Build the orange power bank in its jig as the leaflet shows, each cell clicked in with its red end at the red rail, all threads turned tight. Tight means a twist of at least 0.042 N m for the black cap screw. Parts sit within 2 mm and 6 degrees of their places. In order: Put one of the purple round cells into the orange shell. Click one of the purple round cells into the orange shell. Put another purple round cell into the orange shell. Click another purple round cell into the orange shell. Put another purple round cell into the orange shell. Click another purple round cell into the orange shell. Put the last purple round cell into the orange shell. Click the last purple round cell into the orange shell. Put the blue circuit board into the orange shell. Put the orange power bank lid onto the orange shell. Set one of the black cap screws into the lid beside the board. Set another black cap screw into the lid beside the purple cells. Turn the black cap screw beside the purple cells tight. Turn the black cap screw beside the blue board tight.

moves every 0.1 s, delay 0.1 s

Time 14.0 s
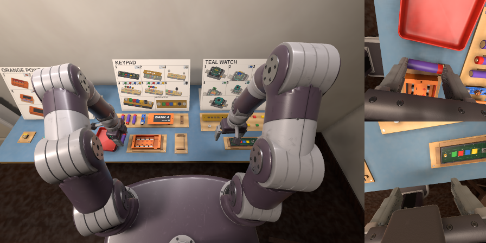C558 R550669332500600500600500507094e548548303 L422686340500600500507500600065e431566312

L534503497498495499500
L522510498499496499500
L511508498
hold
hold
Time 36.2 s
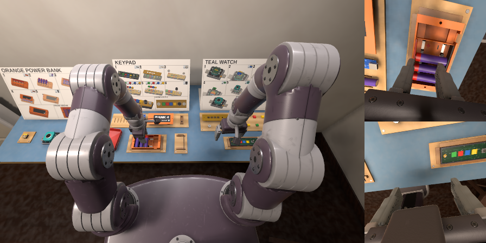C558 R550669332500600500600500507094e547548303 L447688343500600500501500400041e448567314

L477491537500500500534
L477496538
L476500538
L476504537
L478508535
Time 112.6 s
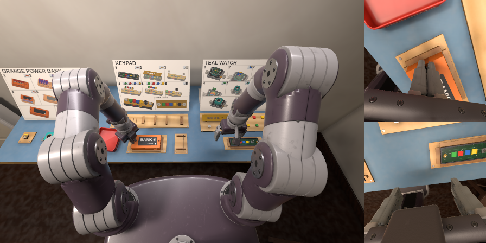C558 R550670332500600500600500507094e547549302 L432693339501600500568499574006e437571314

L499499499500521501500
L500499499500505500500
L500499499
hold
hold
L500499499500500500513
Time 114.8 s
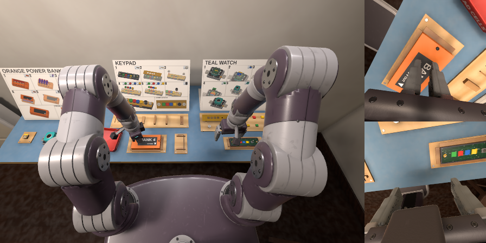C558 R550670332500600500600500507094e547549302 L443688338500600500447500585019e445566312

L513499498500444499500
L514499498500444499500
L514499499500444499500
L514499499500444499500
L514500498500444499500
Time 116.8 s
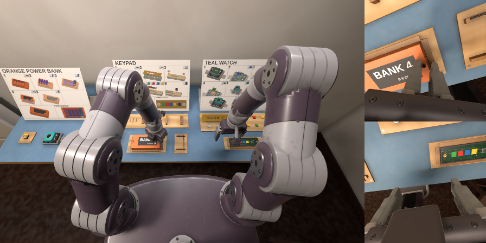C558 R550670332500600500600500507094e547549302 L467692338500600500587500450019e462570314

hold
L499499501
L499499503500500499482
L499500502
L499500500500500500500
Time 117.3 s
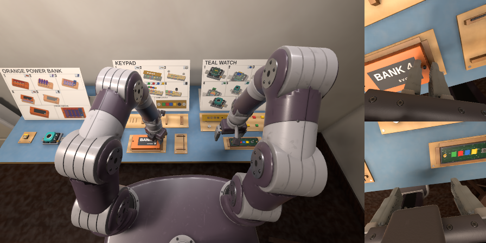C558 R550670332500600500600500507094e547549302 L467692339501600500586500450007e461570314

hold
L499500499500504500500
L499500499500524500500
L499500499500545501500
L499500499500555501500
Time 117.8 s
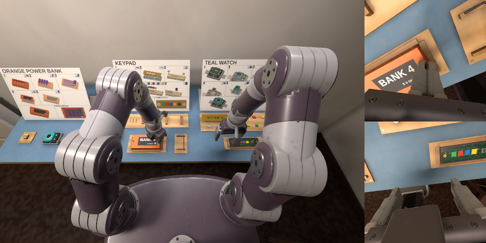C558 R550670332500600500600500507094e547549302 L466692339500600500571500430006e461570314

L500500499500557500500
L500500499500557500500
L500500499500557500500
L499500499500557500500
L499500499500557500500
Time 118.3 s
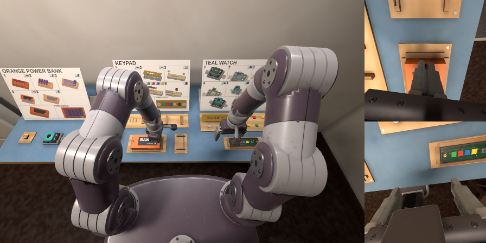C558 R550670332500600500600500507094e547549302 L467692339500600500471500404006e461570314

L499500499500557500500
L499500499501557500500
L500500499501557501500
L500500499500557501500
L499500499500557501500
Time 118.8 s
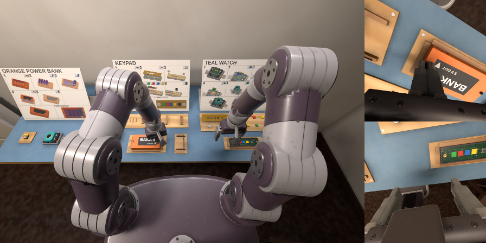C558 R550670332500600500600500507094e547549302 L467692339500600500402500481006e461570314

L499500499500557500500
L499500499500557500500
L499500499500557501500
L500500499501557501500
L500500499501557500500
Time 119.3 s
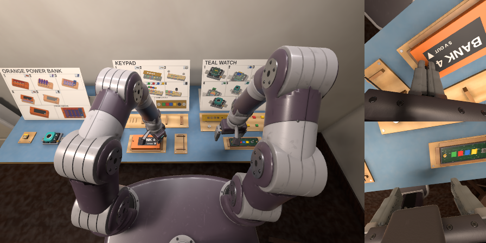C558 R550670332500600500600500507094e547549302 L466692339500600500437500578006e461570314

L500500499500557500500
L499500499500557501500
L499500499501557501500
L499500499501557500500
L500500499500557500500
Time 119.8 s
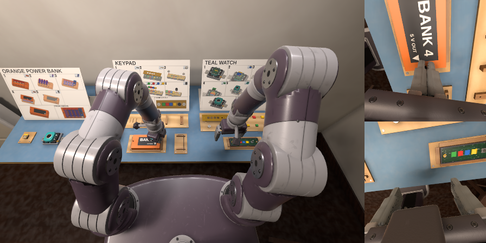C558 R550670332500600500600500507094e547549302 L466692339500600500539500592006e461571314

L500500499500556500500
L500500499501557500500
L499499499501553500500
L499499499500533500500
L499499499500512500500
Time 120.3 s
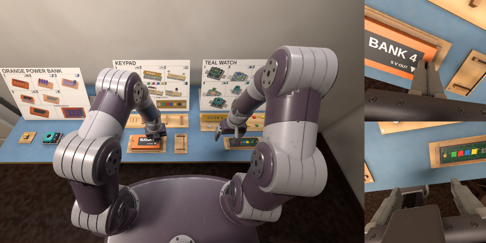C558 R550670332500600500600500507094e547549302 L466692339501600500599499516006e461571314

hold
hold
L500499499500499500510
hold
hold
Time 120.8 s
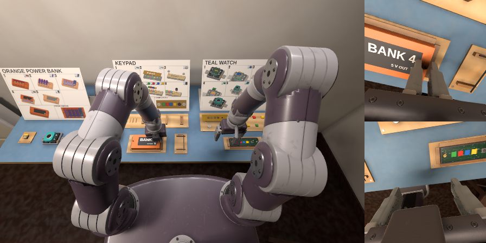C558 R550670332500600500600500507094e547549302 L467692339501600500599499512016e461571314

hold
L499500499500496500500
L499500499500476500500
L500499499500455500500
L500499499500445500500
L500499500500443500500
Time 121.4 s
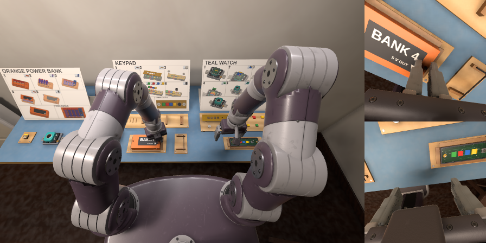C558 R550670332500600500600500507094e547549302 L467692339501600500589500546016e461571314

L500500499500443500500
L500500499500443500500
L499499499499443499500
L499499499500443499500
L500499499500443500500
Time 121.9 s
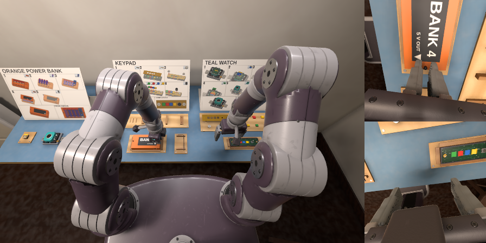C558 R550670332500600500600500507094e547549302 L466692339500600500501500600016e461571314

L500499499500443500500
L500499499500443499500
L500499499500443499500
L500500499499443499500
L500500499499443499500
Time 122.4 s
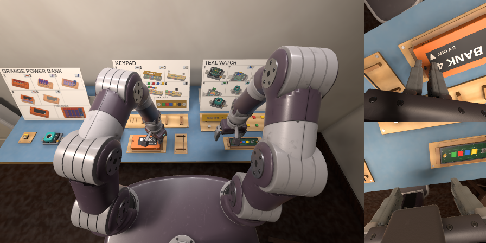C558 R550670332500600500600500507094e547549302 L466692339500600500412500548016e461570314

L499499500500443500500
L499499500500443500500
L500499499500443499500
L500499499500443499500
L500499499500443500500
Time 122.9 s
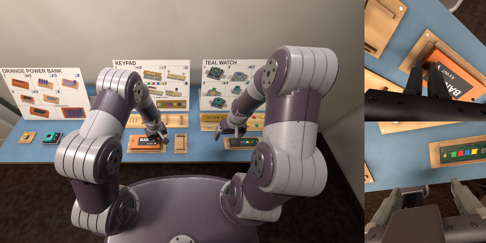C558 R550670332500600500600500507094e547549302 L466692339500600500417500445016e461570314

L500499499500443500500
L500499499500443499500
L500500499500443499500
L499500499500443500500
L499499499500443500500
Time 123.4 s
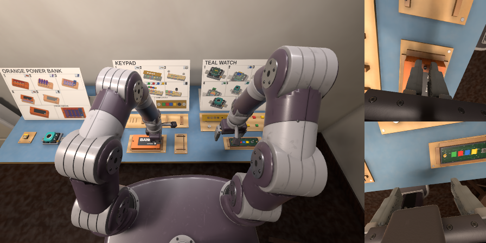C558 R550670332500600500600500507094e547549302 L467692339500600500510500400016e461570314

L500499499500443499500
L500499499500447499500
L500499499500467500500
L500499500500489500485
L500500500500499500500
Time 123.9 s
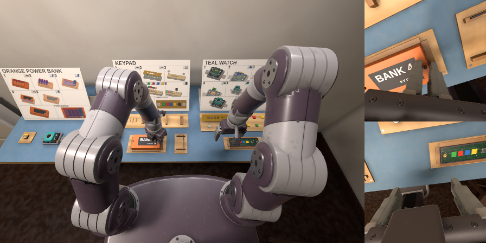C558 R550670332500600500600500507094e547549302 L467692339501600500586500449016e461570314

hold
hold
L499500499500504500500
L499500499500524500500
L499500499500546501500
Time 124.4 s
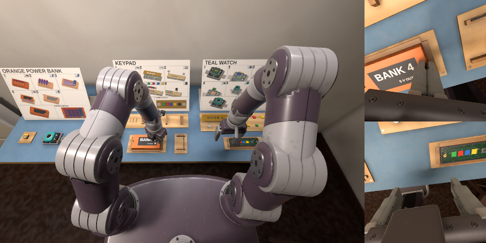C558 R550670332500600500600500507094e547549302 L467692339501600500585499448006e461570314

L500500499501555501500
L500500499500557500500
L500500499500557500500
L499500499500557500500
L499500499500557500500
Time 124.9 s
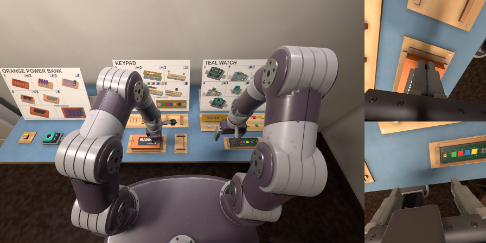C558 R550670332500600500600500507094e547549302 L467692339500600500504500400006e461570314

L500500499500557500500
L500500499500557500500
L500500499500557501500
L499500499501557501500
L499500499500557500500
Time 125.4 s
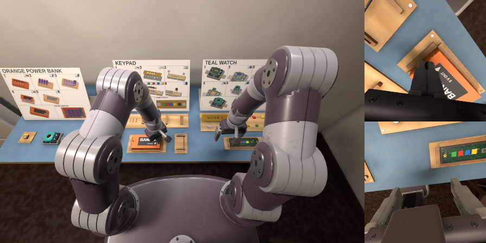C558 R550670332500600500600500507094e547549302 L467692339500600500413500450006e461571314

L500500499500557500500
L499500499500557500500
L499500499500557501500
L499500499501557501500
L499500499501557500500
